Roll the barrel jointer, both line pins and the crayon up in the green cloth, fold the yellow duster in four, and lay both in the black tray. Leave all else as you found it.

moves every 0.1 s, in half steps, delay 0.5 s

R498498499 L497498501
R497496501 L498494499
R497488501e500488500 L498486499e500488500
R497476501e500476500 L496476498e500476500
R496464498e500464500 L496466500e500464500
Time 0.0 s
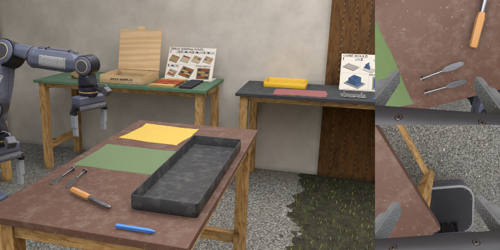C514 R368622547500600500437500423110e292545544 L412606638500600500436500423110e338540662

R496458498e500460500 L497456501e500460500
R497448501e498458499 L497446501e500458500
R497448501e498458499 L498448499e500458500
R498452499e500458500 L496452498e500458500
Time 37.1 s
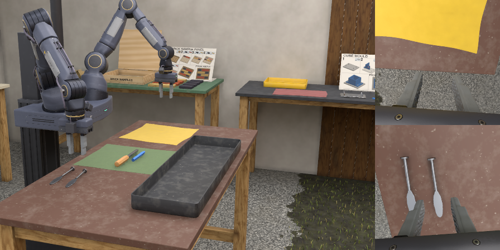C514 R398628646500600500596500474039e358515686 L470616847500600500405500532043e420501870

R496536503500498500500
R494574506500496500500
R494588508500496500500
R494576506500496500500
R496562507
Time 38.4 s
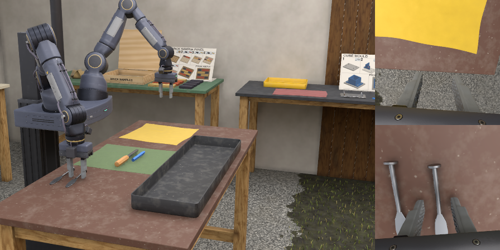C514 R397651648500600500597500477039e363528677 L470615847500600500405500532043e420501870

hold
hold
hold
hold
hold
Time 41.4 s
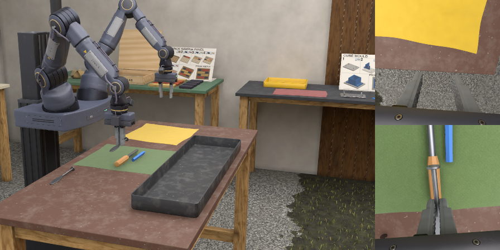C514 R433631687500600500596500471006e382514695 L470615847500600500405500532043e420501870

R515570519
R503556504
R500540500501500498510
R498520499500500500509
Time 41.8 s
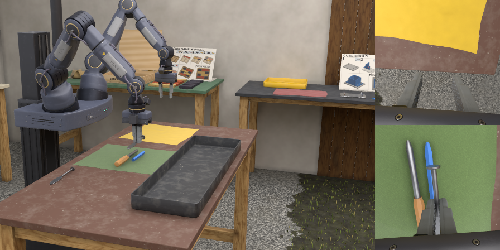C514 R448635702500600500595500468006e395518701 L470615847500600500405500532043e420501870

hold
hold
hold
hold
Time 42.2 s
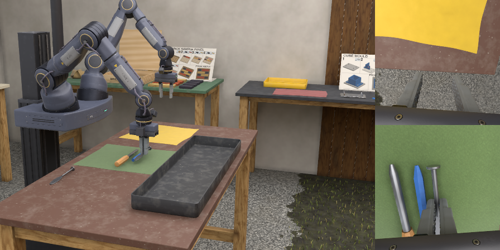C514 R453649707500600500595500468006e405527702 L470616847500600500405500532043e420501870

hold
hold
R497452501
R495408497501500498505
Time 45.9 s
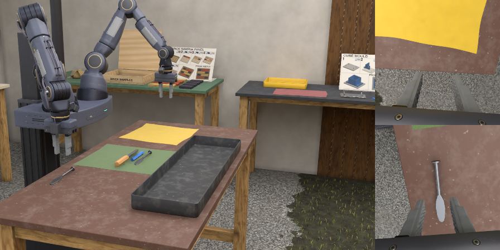C514 R383634654500600501595500469037e352510690 L470615847500600500405500532043e420501870

R500510500
R498502499
hold
hold
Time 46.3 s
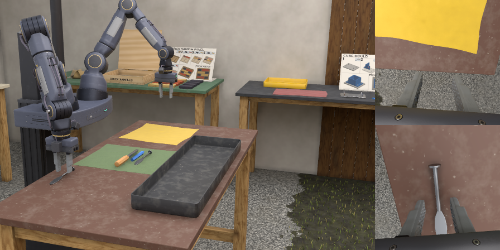C514 R383649654500600501595500469037e357520681 L470615847500600500405500532043e420501870

R499498502500500500463
hold
hold
hold
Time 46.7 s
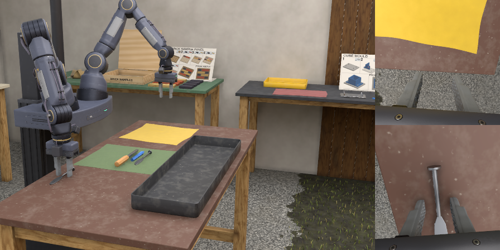C514 R383652654501600500595500469037e358523679 L470615847500600500405500532043e420501870

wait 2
R499490502
R499452502
R499416502
R496434503
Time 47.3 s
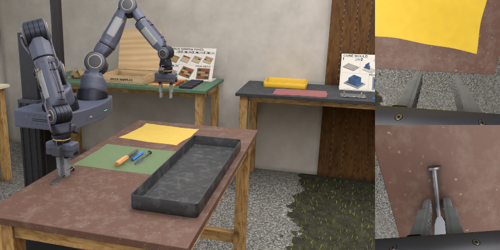C514 R383652654500600501595500469010e358523679 L470615847500600500405500532043e420501870

R498474504
hold
hold
hold
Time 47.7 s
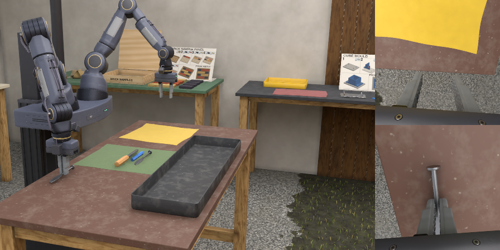C514 R383648654500600501595500469006e357520681 L470615847500600500405500532043e420501870

hold
R519464515 L502500458
R544434532 L506500415
R570446548 L509500396
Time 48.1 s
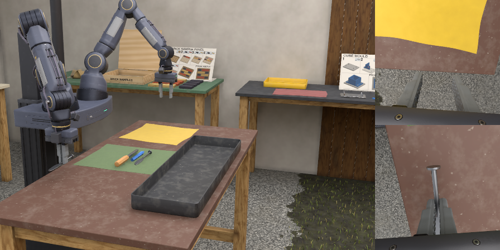C514 R383640654500600501595500469006e354515685 L470615847500600500405500532043e420501870

R582480559 L508502400
R590496566500500500500 L508502395
R590500566 L508500395
R592500566 L507500397
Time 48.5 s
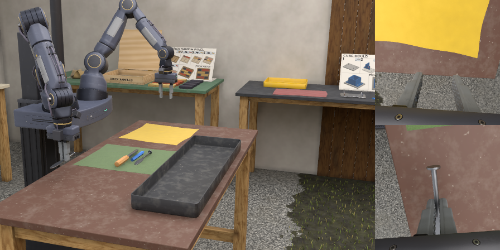C514 R386635656501600500595499469006e354513687 L470615841500600500405500532043e421501869

R592502566 L507500397
R589502563 L508500400
R588500565 L509500398
R590500566 L508500400
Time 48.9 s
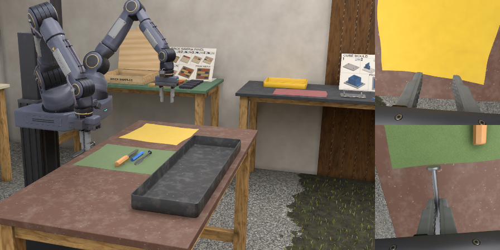C514 R404630668500600500595500469006e361509692 L472616819500600500405500532043e429503859

R592502566501502498500 L509500398
R590502566 L508500400
R592506566 L508500395
R585522561500500500500 L509500398
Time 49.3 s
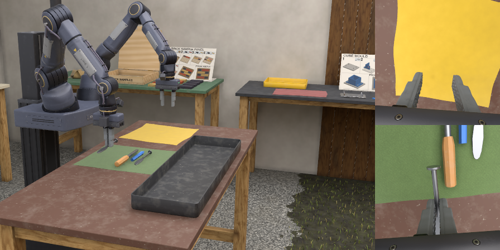C514 R424631682500600500595500469006e374511694 L474616797500600501405500532043e436507846

R574544553 L509502398
R550564538 L509500398
R526574523 L506500404
R508564506 L501500442
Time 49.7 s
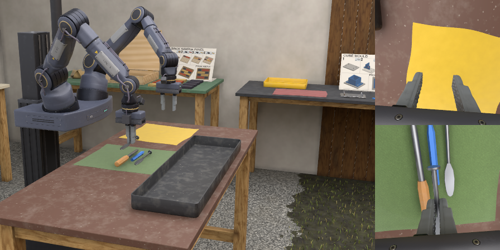C514 R443632695500600500595500468006e388515698 L476617774500600501405499532043e441513831

R499546502498500499510 L499498481
R499522502498500499509
R498506504 L500498504
hold
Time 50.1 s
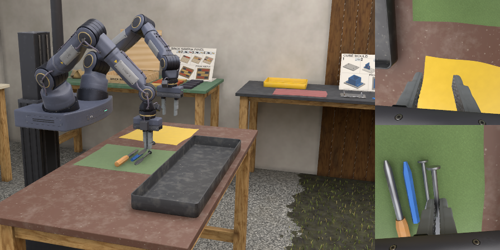C514 R458643705500600500595500468006e403524702 L478617752499600501405499532043e443522815

hold
hold
hold
hold
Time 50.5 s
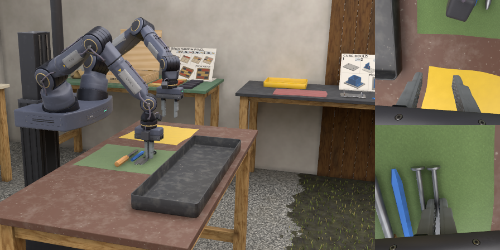C514 R458651705500600500595500468013e408531703 L478617747500600500405500532043e443526809

hold
hold
hold
hold
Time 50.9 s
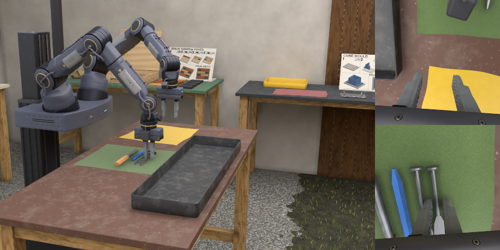C514 R458651705500600500595500468015e408531703 L478617747500600500405500532043e443526809

R499452502 L500506487
R499408497500500500513 L502516470
R499394481 L499520463
R496410460500500500524 L499520463
R497436428 L500520462
R497470403502500501529 L501520460
R496492392 L501520460
R498500393 L500520462
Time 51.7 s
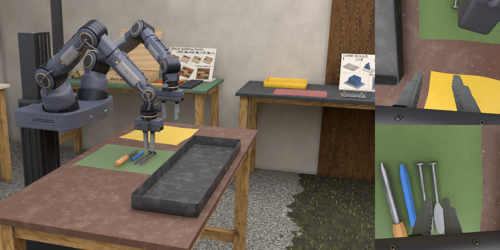C514 R458639704501600500595499468015e404525703 L479619743500600500405500532043e443528806

R497498390498500499500 L499518463
R496498401 L500516466
R498498440 L500510479
R499498481
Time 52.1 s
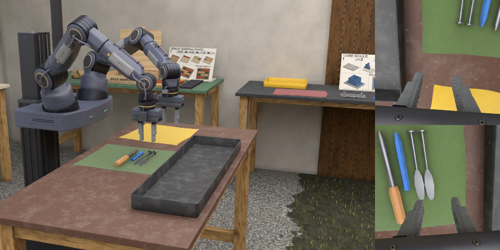C514 R458628687500600501595500468044e396521698 L479624734500600500405500532043e443536799

hold
hold
hold
hold
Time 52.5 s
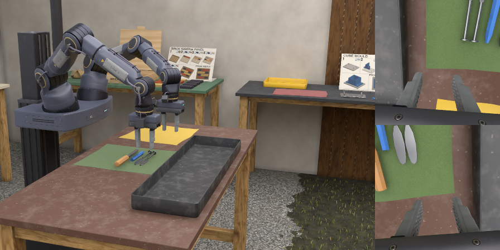C514 R457629665500600501595500468044e394528690 L479628726500600501405500532043e441545791

R506534510 L498536504
R511570517 L497572505
R510586515 L496588507
R505574507 L497574505
R500560504 L495560504
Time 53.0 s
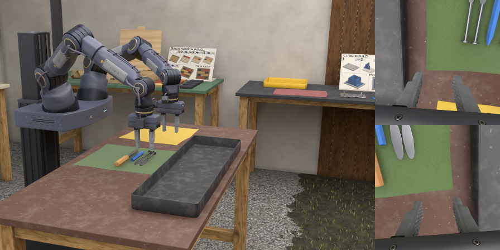C514 R457628664501600500595500468044e394529690 L479628726500600500405500532043e441546790

R500546504 L498544504
R498532504 L498532504
R498520504500500500496 L498522504500500500496
R498508504 L498510504
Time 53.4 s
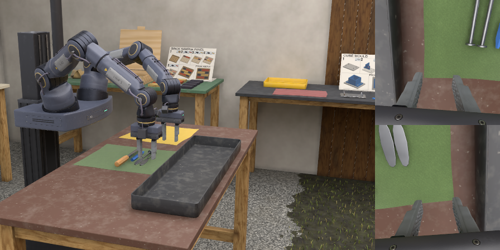C514 R459640667500600500595500468044e398536689 L479640726500600500405500532043e442553789

R496506503500500500490 L495508504500500500490
R494506503500500500490 L493508505500500500490
R494506503500500500495 L493508505500500500495
R494506503 L492508507
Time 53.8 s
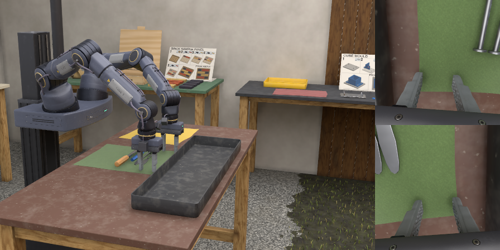C514 R459652667500600500595500468044e401543688 L479652726500600500405500532043e442559788

R493506505500500500490 L490508506502502501490
R487506507500500500490 L485508508502502501490
R483506507500500500490 L482508509500500500490
R478506507500500500490 L481508510500500500490
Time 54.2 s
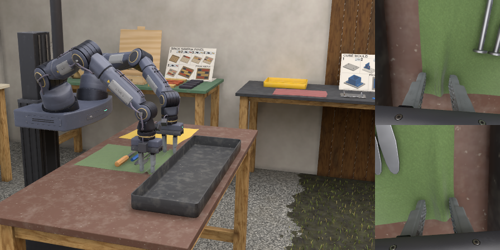C514 R459652667500600500595500468034e401543688 L479652726500600500405500532033e442559788

R480506508500500500495 L479508509501500503490
R485506508500500500495 L485508508501500503490
L492508507500500500492
L494508506500500500493
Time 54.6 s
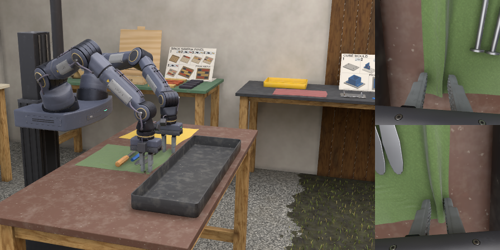C514 R458652668500600500595500467019e401542688 L477652727500600500405500532024e442558788

hold
R494504503 L495504504
R494500503 L495502504
R495496502 L495496504
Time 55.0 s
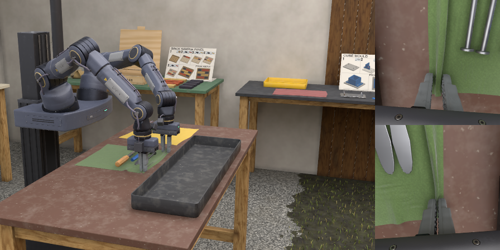C514 R455652669501600500595499467002e399540687 L475652728500600500405500532013e442555789

R493488501 L494488506
R486464504 L489466508
R481446506 L484446509
R485458503 L485458510
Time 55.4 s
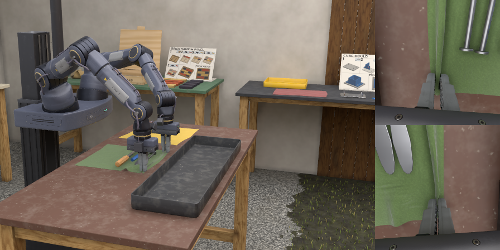C514 R455652669501600500595499467002e399540687 L474652728500600500405500532008e442555789

hold
R500498500
R500498500
hold
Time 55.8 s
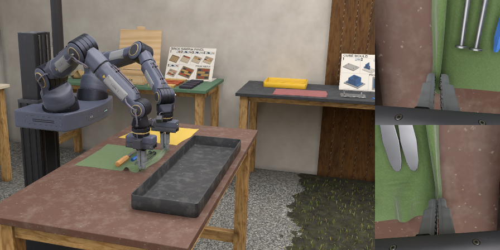C514 R454649669501600500595499467002e398537687 L473649728500600500405500532007e442551790

hold
R484478505 L487478507
R470458509 L474458511
R464450513 L466448514
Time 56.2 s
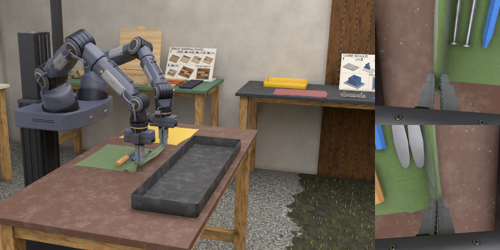C514 R452644669501600500595499467002e395533688 L472644729500600500405500532007e442547791

R461452513 L465450515
R461456513 L462458516
R457462513 L457464518
R450470517 L451472519
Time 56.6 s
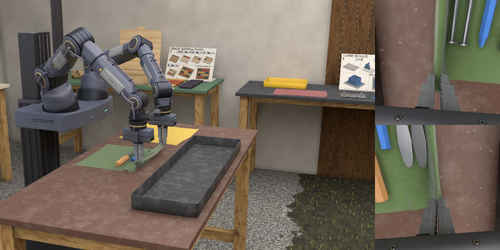C514 R450641670501600500595499468002e394532688 L470641730500600500405500532007e442545792

R447482519 L449484520
R445500518 L446502521
R446516517 L449518520
R448526518 L451526519
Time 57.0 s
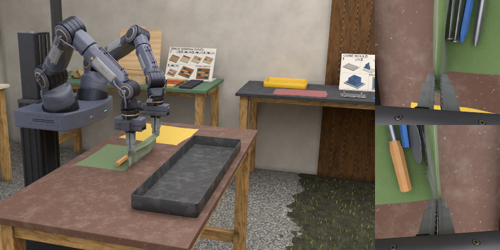C514 R442632672501600500595499468002e387522690 L462632733500600500405500532007e439533795

R448530518499500502500 L451530519
R450532517 L454534519
R456536515 L458538516
R459540514 L460542515
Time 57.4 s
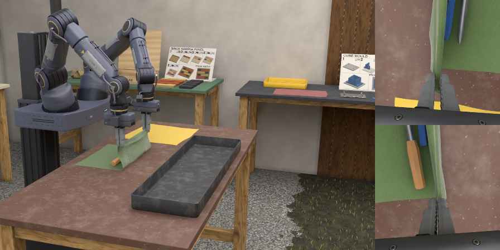C514 R432630676501600500595499468002e379515693 L452630736500600500405500532007e435525798

R462544512 L463546514
R468548510 L470550514
R477546508500500500518 L478548511502500501512
R488532505 L486534509
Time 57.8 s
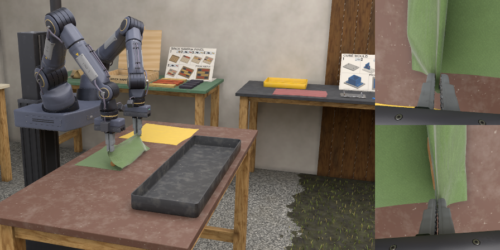C514 R421637679500600500595500468002e377514692 L442637740500600500405500532007e432524796

R494512503
R496500503 L499502502
hold
hold
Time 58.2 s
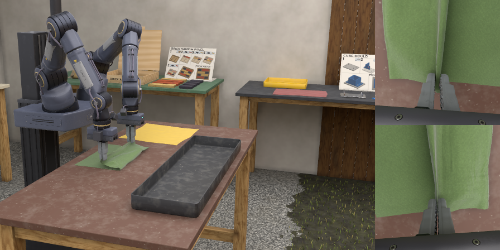C514 R414647682500600500595500468002e379517690 L435646742500600500405500532007e430526792

R501498503
hold
hold
R499462502 L498462504
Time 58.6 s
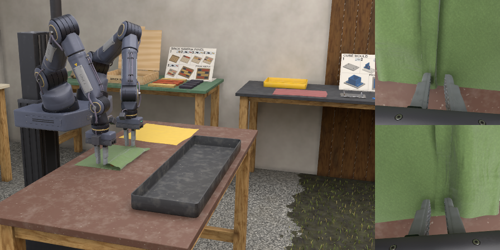C514 R413650682500600500595500468020e381519689 L434650742500600500405499532019e430529790

R496424503500500500513 L496424503498500499514
R487406507 L488406505
R475418509500500500524 L474418511500500500524
R453440516 L453440520
R432464523 L432464530
R417482529 L418484536
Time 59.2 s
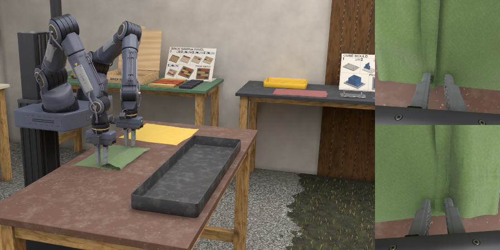C514 R413647682500600500595500468020e379518690 L434647742499600501405499532019e430527791

R420494528 L421496533
R448498518 L450500521
L482498509
hold
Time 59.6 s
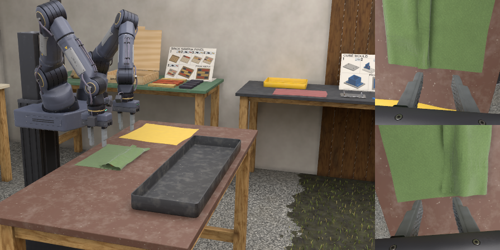C514 R410632683501600500595499468044e366506697 L430631744500600500405500532042e425515799

hold
R499536502500498500500 L494536494
R500572500 L490572485500498500500
R501584498500498500500 L492584485
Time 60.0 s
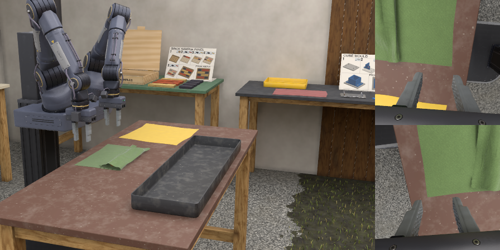C514 R393628689501600500595499467044e357501702 L414628750500600500405500532043e417509800

R501574498 L497574494
R499558502 L496560503
R499544502 L499546502
R499532502 L499534502
